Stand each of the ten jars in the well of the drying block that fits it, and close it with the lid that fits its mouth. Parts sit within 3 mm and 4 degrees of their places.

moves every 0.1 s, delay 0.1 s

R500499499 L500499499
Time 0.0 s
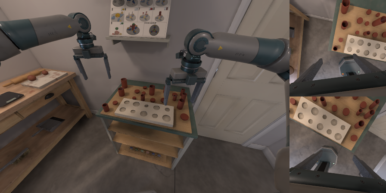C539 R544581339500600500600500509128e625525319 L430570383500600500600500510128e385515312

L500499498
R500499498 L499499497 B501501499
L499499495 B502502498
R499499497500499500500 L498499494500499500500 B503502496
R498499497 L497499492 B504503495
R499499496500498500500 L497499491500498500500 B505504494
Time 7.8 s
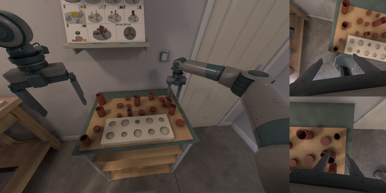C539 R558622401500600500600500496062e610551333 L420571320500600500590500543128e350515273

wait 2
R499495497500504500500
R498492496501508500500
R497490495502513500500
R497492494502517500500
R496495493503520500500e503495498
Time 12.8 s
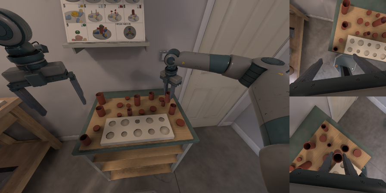C539 R539604375510599508558501418039e609538333 L420570320500600500590500543128e350515273

R465515443e486503508
R465518442e481504510
R465518442e476506512
R465519442e472508513
R465518444e467509514
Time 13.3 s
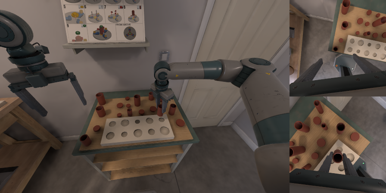C539 R524612351510599508558500418039e601540337 L420571320500600500590500543128e350515273

R467519446e465511514
R472518454e468511512
R480516464
R489511479
hold
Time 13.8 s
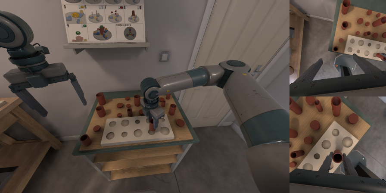C539 R512620333510599507558500418039e589544342 L420571320500600500590500543128e351515273

hold
hold
hold
R501504499
R501508499
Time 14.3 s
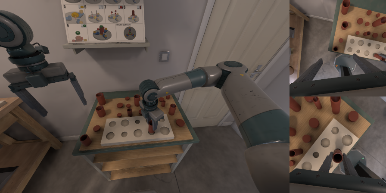C539 R512621332510599507558500418039e588545342 L420571321500600500590500543128e350515273

R502512499
R502511499
R501510499
R501509499
R501507499
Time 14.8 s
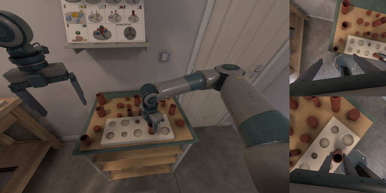C539 R512626332510599507558500418039e588548342 L420571320500600500590500543128e350515273

R501505499
hold
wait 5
R502499499
hold
hold
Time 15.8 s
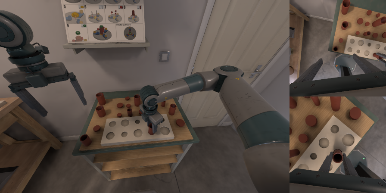C539 R512627332510599507558500418039e589549342 L420571320500600500590500543128e351515273

hold
R501499499500500500517
hold
hold
hold
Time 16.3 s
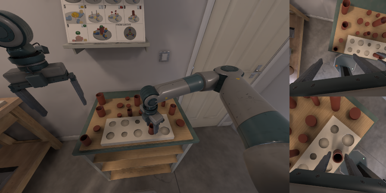C539 R512627332510599507558500418056e589549342 L420571321500600500590500543128e350515273

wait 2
R501489499
R501477500
R503462503500499500500
R505456508500497501497
R511466521499492501500e520478492
R517483534499488502500
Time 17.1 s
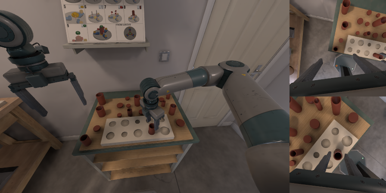C539 R513615334509599507560500420053e592541341 L420571320500600500590500543128e351515273

R522500546498484502500
R524509553498481502500
R525513556498480502500
R525514556499480502500
R525513555499480502500
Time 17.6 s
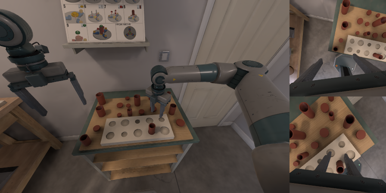C539 R522615355504600505578500438053e604545336 L420570321500600500590500543128e350515273

R525513555499480501500
R525513555498480501500
R525515555498480501500e497509502
R525516555498480501500
R523516553499481501500
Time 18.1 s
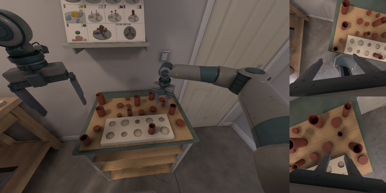C539 R534622380501600502593500464053e606550335 L420571320500600500590500543128e350515273

R519516544499484501500
R514514533500488500500
R508509518
hold
R501500501
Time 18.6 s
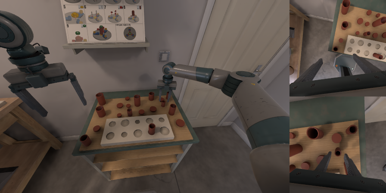C539 R540628395500600499598500483053e602554337 L420571320500600500590500543128e350515273

hold
hold
hold
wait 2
R499498499
hold
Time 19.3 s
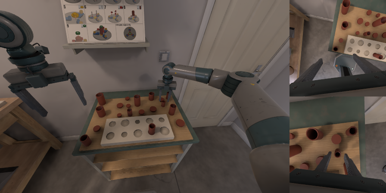C539 R541629396500600500598500483053e602554337 L420571320500600500590500543128e350515273

hold
hold
R501506499
R501513499
R501518499
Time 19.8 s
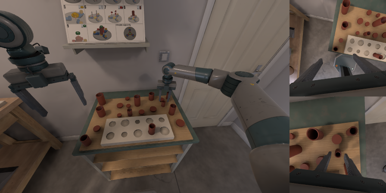C539 R540630396500600500598500483053e602555337 L420571320500600500590500543128e350515273

R501518499
R501515499
R500510498
R500504499
hold
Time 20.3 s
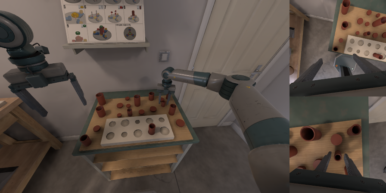C539 R540636396500600500598500483053e602558337 L420571320500600500590500543128e350515273

hold
hold
R501499499500500500475
hold
hold
hold
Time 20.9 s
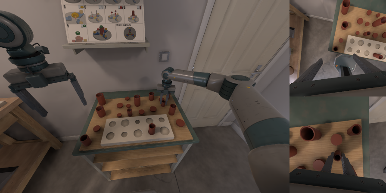C539 R540636396500600500598500483030e602558337 L420571320500600500590500543128e350515273

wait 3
R499489497
R496478494
R485468486
R475466477
R464471467
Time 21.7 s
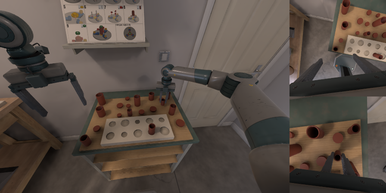C539 R536628392500600500598500482030e601553337 L420571320500600500590500543128e350515273

R459479462
R456488458
R455493458e478494508 Le501502502
R454496458
R454498458
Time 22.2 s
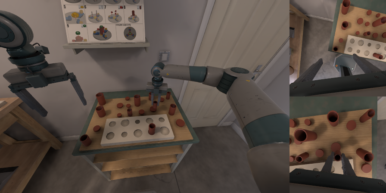C539 R517622375500600501598500482030e594549340 L420571320500600500590500543128e350515273

R454500457
R455501458
R456503458
R457504460
R464506466
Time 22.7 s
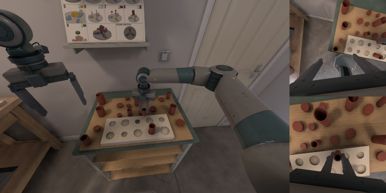C539 R497623358501600501598500482030e580550344 L420570320500600500590500543128e351515273

R473506474
R486505485
R495502493
hold
R501499499500499501500
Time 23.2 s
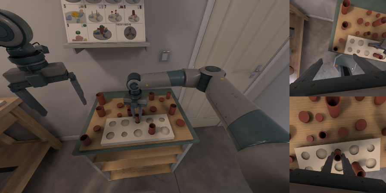C539 R489625351500600500598500482030e574551345 L420570320500600500590500543128e351515273

hold
hold
R501504499
R501508499
R501512499
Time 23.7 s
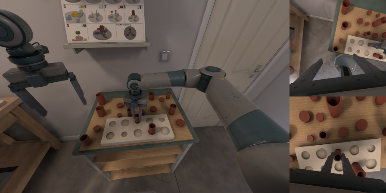C539 R489626351500600500599500483030e574552345 L420570320500600500590500543128e351515273

R501511499
R501510499
R501508499
R501506499
R501505499
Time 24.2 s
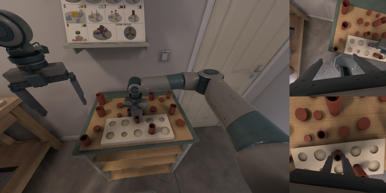C539 R489631351500600500599500483030e574555345 L420570320500600500590500543128e351515273

hold
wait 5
R502499499
hold
hold
R501500499500500500517
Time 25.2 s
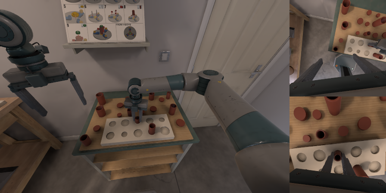C539 R489632351500600500599500483030e574555345 L420570320500600500590500543128e351515273

hold
hold
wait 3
R501488500
R501477501e499484500 Le501500502
R501460505
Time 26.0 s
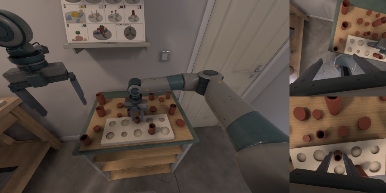C539 R489630351500600500599500483047e574554345 L420570320500600500590500543128e351515273

R500452511502500500527
R499455526504500499500
R499466540506500499500
R498482552507500499500
R498495558508500499500
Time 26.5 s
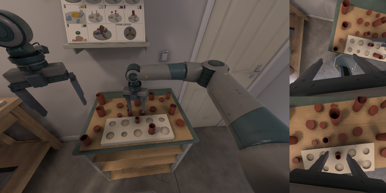C539 R489613362501600505599500483074e572543345 L420571320500600500590500543128e351515273

R497503561509500498500
R497506562509500498500
R497507562510500499500
R498509559509500499500
R499510549508500499500
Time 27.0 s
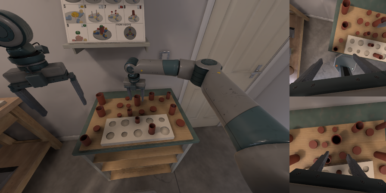C539 R487615388503599516599500483074e564545346 L420571320500600500590500543128e351515273

R499510537506500499500
R499507521505500500500
hold
hold
hold
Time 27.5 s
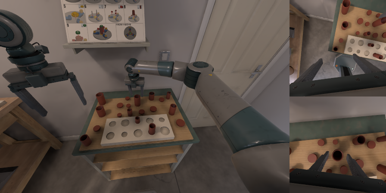C539 R487618401504597523599500483074e560546346 L420571320500600500590500543128e351515273

hold
R502507499
R502515499
R502522499
R501522499
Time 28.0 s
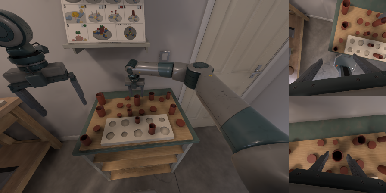C539 R487621401504597523599500483074e560549346 L420571320500600500590500543128e351515273

R501517499
R501511499
R501504499
hold
hold
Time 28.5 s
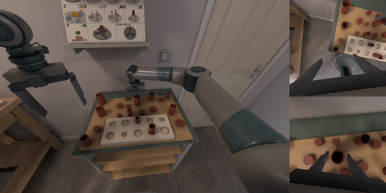C539 R487627401504597524599500483074e560552346 L420571320500600500590500543128e351515273

R501499499500500500475
hold
hold
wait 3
R502488495
R502475489
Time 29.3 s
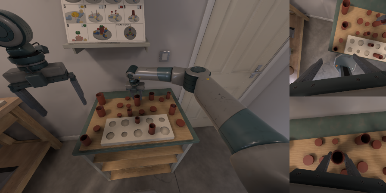C539 R487627401504597523599500483051e560552346 L420571320500600500590500543128e351515273

R503462475
R504458459
R505462445
R506468438
R506475434e515480497
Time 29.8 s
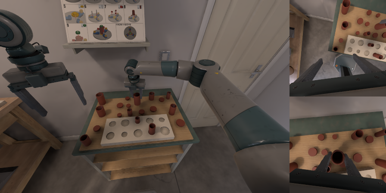C539 R488613386504597524599500483051e568541345 L420571320500600500590500543128e351515273

R506479433e511482497
R506482431e508484497
R506485430e505486497
R506490429e501489498
R506497430e496492499
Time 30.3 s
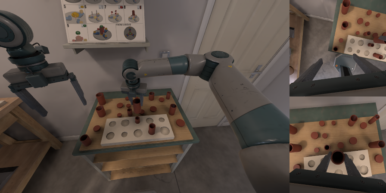C539 R490604357504597524599500483051e572534344 L420571320500600500590500543128e351515273

R505510433
R505522440
R504531456
R503532474
R502523488
